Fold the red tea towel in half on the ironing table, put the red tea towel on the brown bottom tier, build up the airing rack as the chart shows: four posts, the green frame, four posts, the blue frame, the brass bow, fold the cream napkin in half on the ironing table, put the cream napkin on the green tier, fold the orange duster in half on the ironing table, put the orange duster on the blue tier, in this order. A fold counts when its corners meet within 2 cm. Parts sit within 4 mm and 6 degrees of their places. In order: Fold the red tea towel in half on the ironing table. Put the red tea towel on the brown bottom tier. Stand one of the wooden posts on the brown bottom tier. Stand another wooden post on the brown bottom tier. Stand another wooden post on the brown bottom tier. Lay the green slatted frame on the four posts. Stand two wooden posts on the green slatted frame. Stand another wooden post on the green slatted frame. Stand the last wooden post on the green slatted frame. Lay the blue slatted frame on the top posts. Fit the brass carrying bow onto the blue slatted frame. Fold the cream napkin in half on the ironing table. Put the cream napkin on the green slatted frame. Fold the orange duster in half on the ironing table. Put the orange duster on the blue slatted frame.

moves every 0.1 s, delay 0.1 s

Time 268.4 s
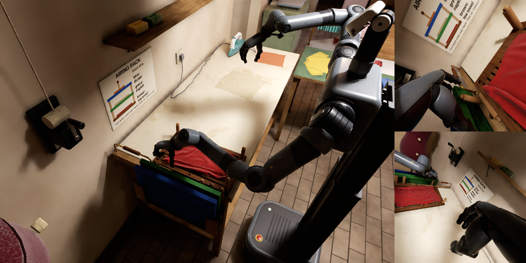C543 R571655551500600500401500490040t517519624i526575625m506575625r485575621e684604554 L458731449473593477583510445071t517513622i529394624m506456575r487460567e555685383

L505501508495495502500
L505501507494495502500
L504501505494495502500
L503501505494495502500
L502501504494495502500
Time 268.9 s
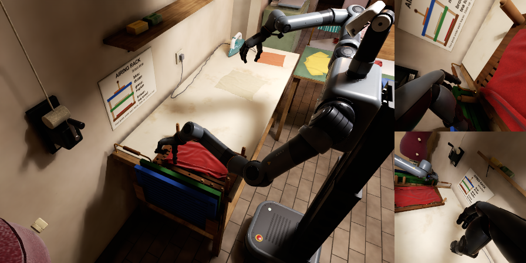C543 R571655551500600500401500490040t517519624i526575625m506575625r485575621e684604554 L460732452472589464588508452071t517513622i529394624m506456575r487460567e555686390

L502501503495495502500
L502503502495495502500
L502502502494495502500
L501503501494496502500
L501507499495498502500
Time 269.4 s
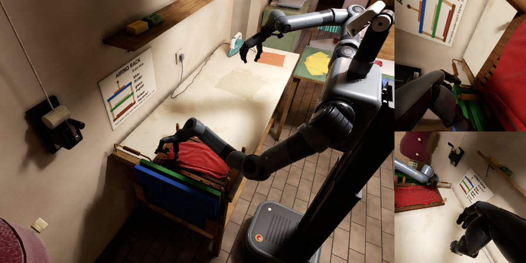C543 R571655551500600500401500490040t517519624i526575625m506575625r485575621e684604554 L461733452473584453591507460071t517513622i529394624m506456575r487460567e555685397

L500511497496499502500
L499513496497500502500
L499513496498501502500
L499513496498500501500
L500513496498500501500
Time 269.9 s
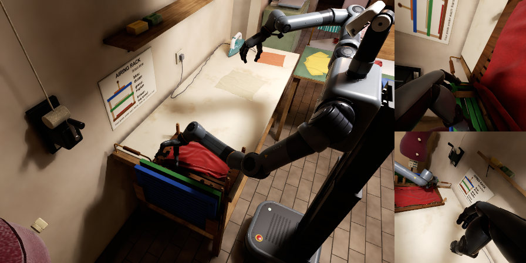C543 R571655551500600500401500490040t517519624i526575625m506575625r485575621e684604554 L461738451470580448591508460071t517513622i529394624m506456575r487460567e555686398

L499512497498500501500
L499513496
L499511497
L499510498
L499507499
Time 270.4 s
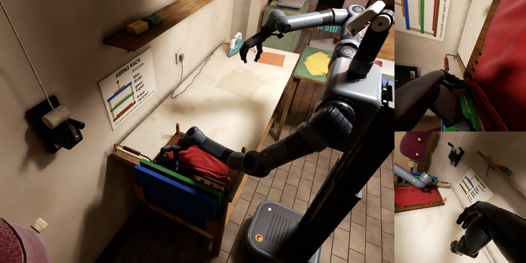C543 R571655551500600500401500490040t517519624i526575625m506575625r485575621e684604554 L460746449470579446591508460071t517513622i529394624m506456575r487460567e556686401

L499505499
hold
hold
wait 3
L500501500
L500502500
